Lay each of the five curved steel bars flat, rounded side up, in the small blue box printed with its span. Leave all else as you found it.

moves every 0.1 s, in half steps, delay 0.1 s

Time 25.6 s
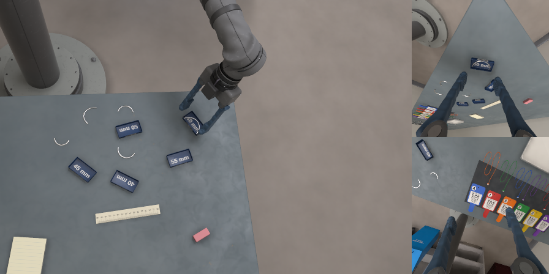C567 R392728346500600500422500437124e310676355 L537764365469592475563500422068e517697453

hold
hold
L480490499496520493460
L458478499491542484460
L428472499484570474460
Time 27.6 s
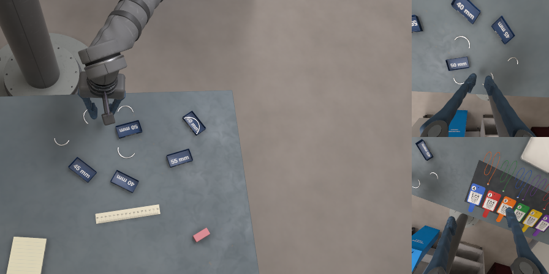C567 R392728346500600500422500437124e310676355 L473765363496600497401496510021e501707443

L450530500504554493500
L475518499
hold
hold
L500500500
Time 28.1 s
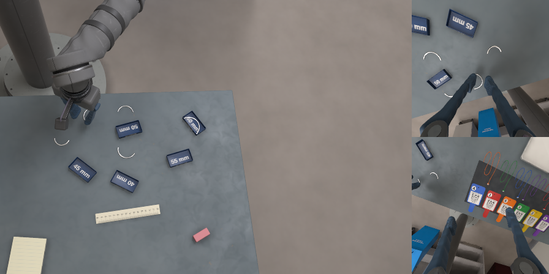C567 R392728346500600500422500437124e310676355 L465770363500600500408500539021e496709440

hold
L505506511
L513516529500496500500
L521528546
L525534556500494500500
L523534550
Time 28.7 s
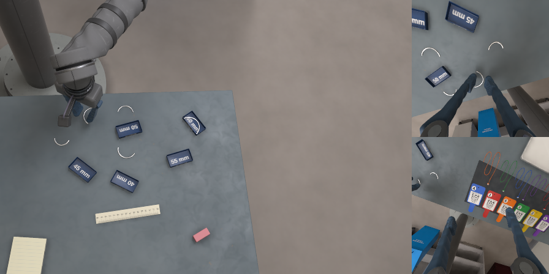C567 R392728346500600500422500437124e310676355 L467772367500600500407500538021e501712445

L515530533
L507522516500494500500
L501512504500488500500
L499506501500470500500
L493504501500446500500
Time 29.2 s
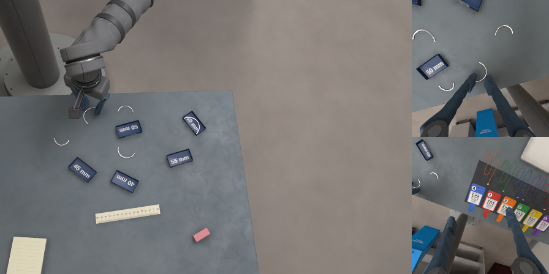C567 R392728346500600500422500437124e310676355 L470777373500600500406500533021e503714449

L486504500500424500500
L479504498500410500500
L477504497500406500500e492498491
L478504494499404501500
L478504491499404501500
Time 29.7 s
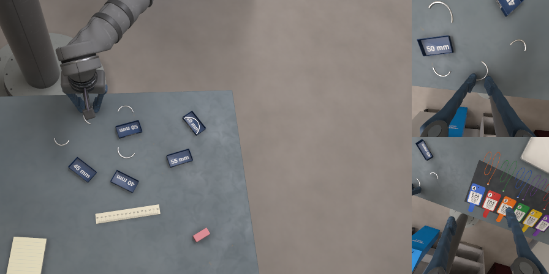C567 R392728346500600500422500437124e310676355 L467777373500600500402500479021e503713448

L479504489500404500500
L479504487500406500500
L481504485500406500500
L485504481499406501500
L488504478500404500500
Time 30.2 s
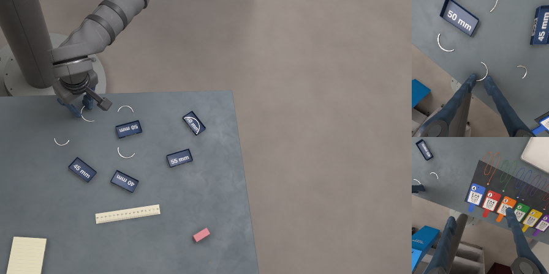C567 R392728346500600500422500437124e310676355 L463777371500600500436500423021e501710444

L491504479500404500500
L494504479500406500500
L498504477499406499500e485494487
L502504476499406499500
L505504479500418500500
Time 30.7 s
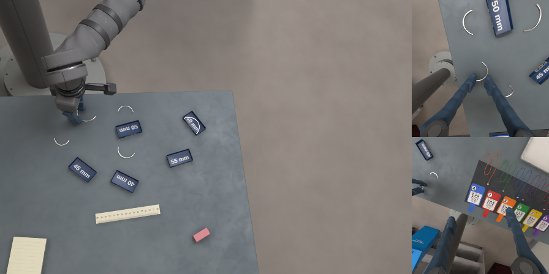C567 R392728346500600500422500437124e310676355 L461777366500600500498500400021e497708441

L503506486499440501500
L500492492499466501500e509464489
L503472494e520426484
L504458496500508500495e522416482
L504456496500532500500
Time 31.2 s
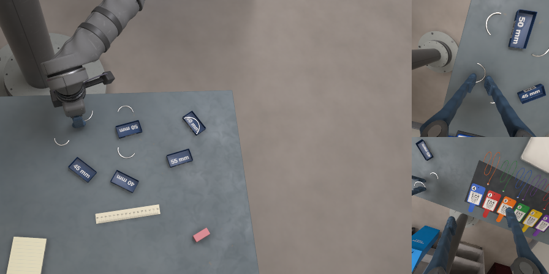C567 R392728346500600500422500437124e310676355 L461775364500600500531500405021e499699438

L507466493500562500500
L510474490500588500500
L512478489500608500500
L513484488501616499500
L512488486501620499500
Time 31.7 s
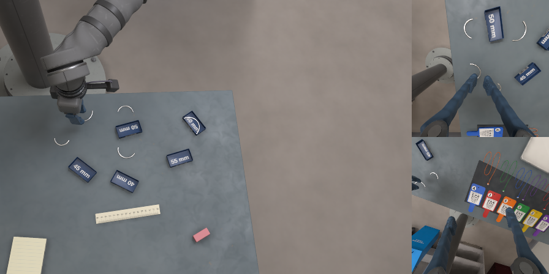C567 R392728346500600500422500437124e310676355 L463768362500600500480499402016e499696437

L512494486500620500500
L512500486500620500500
L513506488500620500500
L513510488499614499500
L512512489499598499500
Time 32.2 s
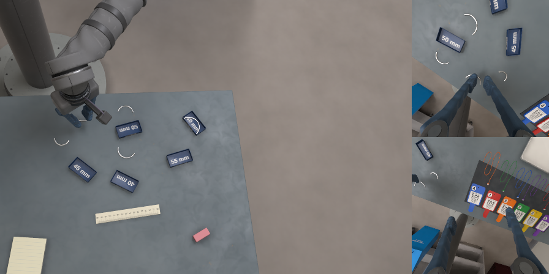C567 R392728346500600500422500437124e310676355 L466768360499600500413500450016e497700437

L507512493500572500500
L504510496500542500500
hold
hold
hold
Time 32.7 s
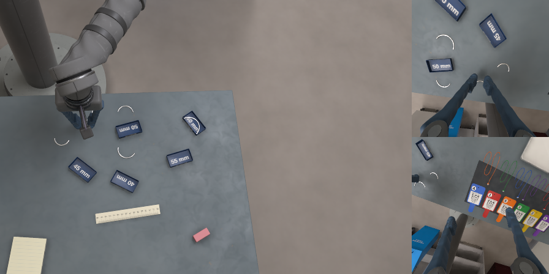C567 R392728346500600500422500437124e310676355 L467770358499600500401499488016e496702437

hold
L498522504500484500500
L498542507501472499500
L500550508501472499500
L498540504
L498522504
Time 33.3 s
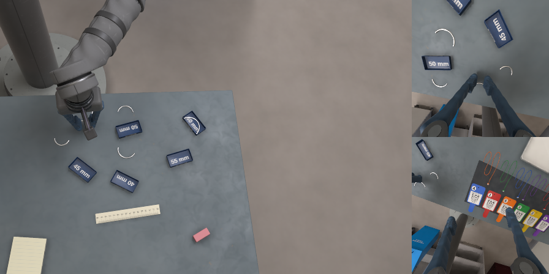C567 R392728346500600500422500437124e310676355 L467775359500600501403500476016e495705437

L497510508
L494504517499506499500
L491504525500512500500
L488504531500520500500
L488506531500522500500
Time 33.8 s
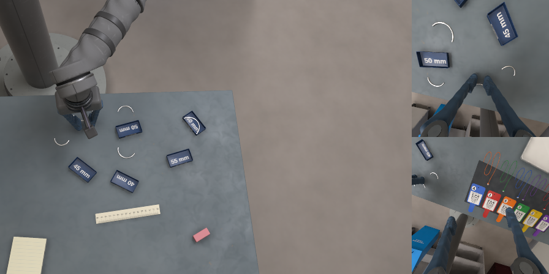C567 R392728346500600500422500437124e310676355 L466777362500600500402500478016e497706439

L489506529500518500500
L492506529500512500500
L495506524
hold
hold
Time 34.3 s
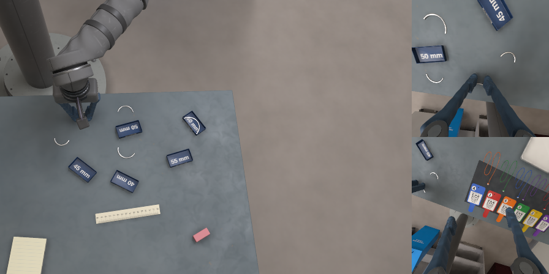C567 R392728346500600500422500437124e310676355 L464777367500600499401500488016e500707442

hold
hold
L497506511501516501500
L492506518501530501500
L491504528500536500500
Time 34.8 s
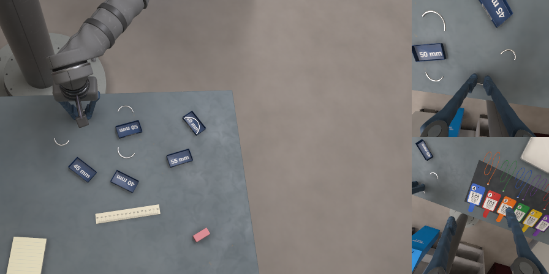C567 R392728346500600500422500437124e310676355 L463777368500600500400500492016e501707443

L492504529500532500500
L495504532500522500500
L500504533
L503504533
L503504530
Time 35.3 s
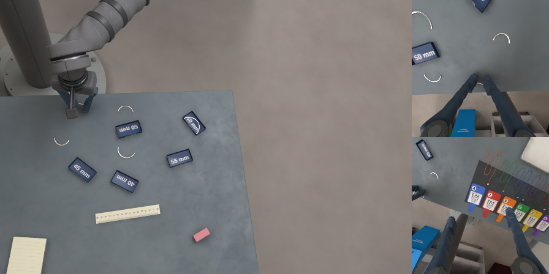C567 R392728346500600500422500437124e310676355 L462777374500600499400500510016e505708447

L504504521
L502502514
L501486507
L501472507500498500540
L504470518489488500540
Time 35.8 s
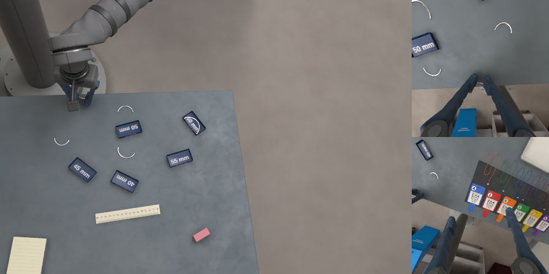C567 R392728346500600500422500437124e310676355 L463776378500600500401500510016e507707449

L505482537479476501540e548512557
L506494553467468500540
L505498555467466500533
L502498540475474499500
L501498521
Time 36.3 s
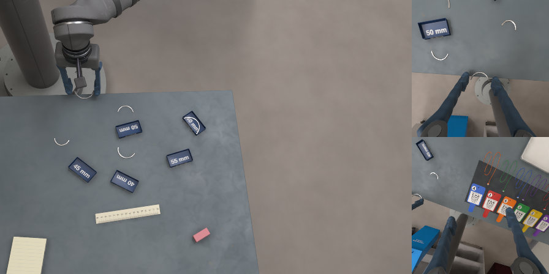C567 R392728346500600500422500437124e310676355 L464773386502598483400501493056e517710462

hold
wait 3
L500500500
hold
hold
L500506500514500503500
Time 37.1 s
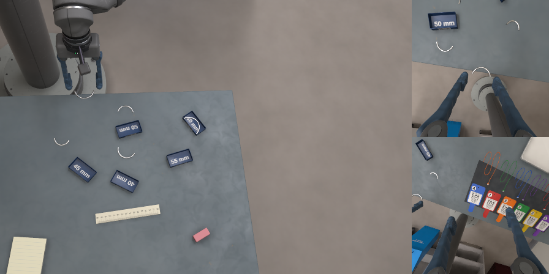C567 R392728346500600500422500437124e310676355 L464773388503598479401500488063e518711463

L499512501528500504500
L499516501540500504500
L497516503544500505500
L499516501544498505500
L499516501544498505500
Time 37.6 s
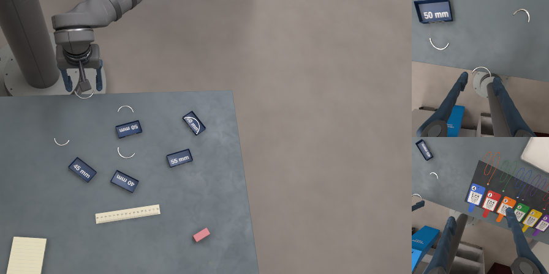C567 R392728346500600500422500437124e310676355 L463776388500600504401500488063e512707453

L499518501531498504500
L499520501
L500516500
hold
hold
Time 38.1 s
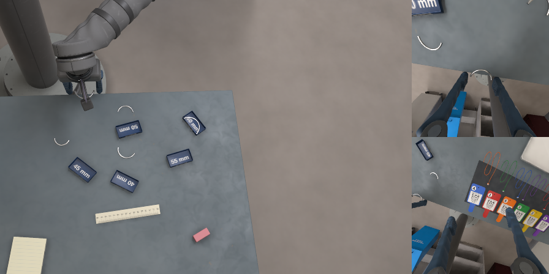C567 R392728346500600500422500437124e310676355 L463779388498598517401500487063e507706448

hold
hold
L500500500500500500484
hold
hold
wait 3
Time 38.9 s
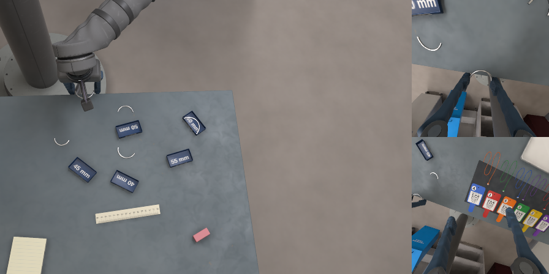C567 R392728346500600500422500437124e310676355 L463779388498598517401500487050e507706448

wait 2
L500494500
L500482500
L500464497
L503442489
L503440486
L500458489
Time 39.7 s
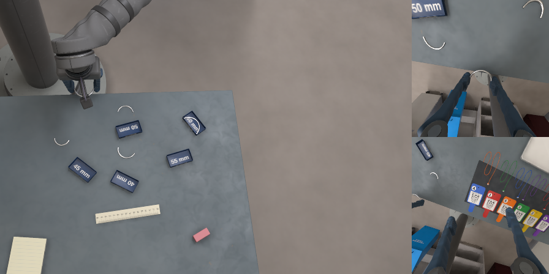C567 R392728346500600500422500437124e310676355 L463773387498599517401500487050e509701447

hold
hold
hold
hold
L516496488494520500500e503512509
L533490474486542500500
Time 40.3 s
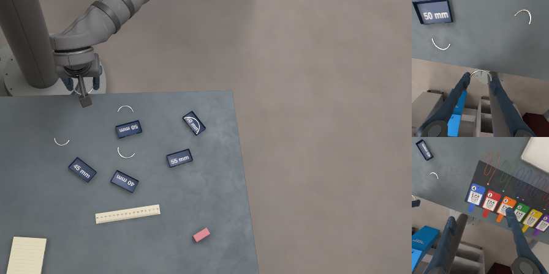C567 R392728346500600500422500437124e310676355 L463769386498599517401500488050e508699446

L555486459477566499500
L568486450470584498500
L577486444469594493500
L581488443469598488500
L581488440469600482500
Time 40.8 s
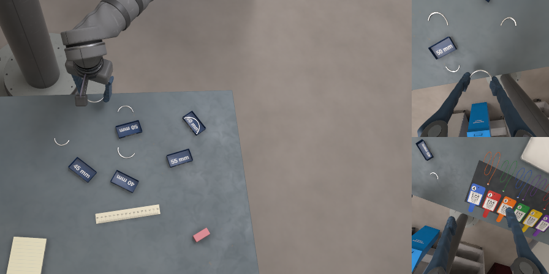C567 R392728346500600500422500437124e310676355 L475766377503600500407503538050e512705452

L582490439470600476500
L582490439471600472500
L582494439474598467500
L581494440474598461500
L581496440476596457500
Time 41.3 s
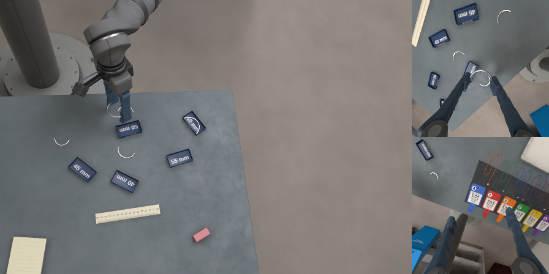C567 R392728346500600500422500437124e310676355 L492765365511596476456527586050e515710459

L582496442477594453500
L581498440479592448500
L581500440482590443500
L581500440482588437500
L581502440482584434500
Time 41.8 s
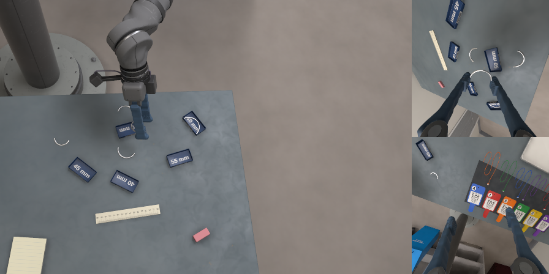C567 R392728346500600500422500437124e310676355 L509764353519586453528541587050e518711464

L581502440485582432500
L581504440487578427500
L579506441488574426500
L569510448489564430500
L556510458490552440500
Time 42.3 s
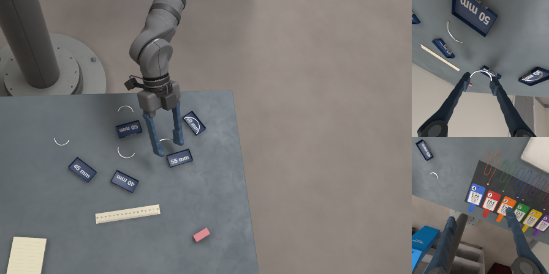C567 R392728346500600500422500437124e310676355 L525765341526570433584519551050e521709466

L536506474493532460500
L517502486496516479500
hold
hold
hold
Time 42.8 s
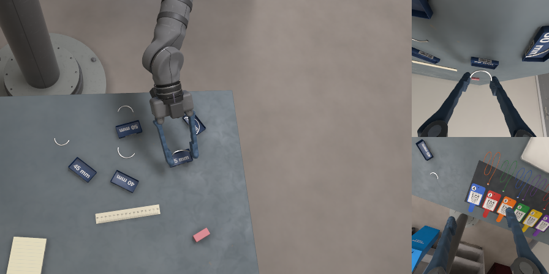C567 R392728346500600500422500437124e310676355 L531766336527561426594500535050e521709466

hold
L501516501
L503530503
L503534503
L501526501
hold
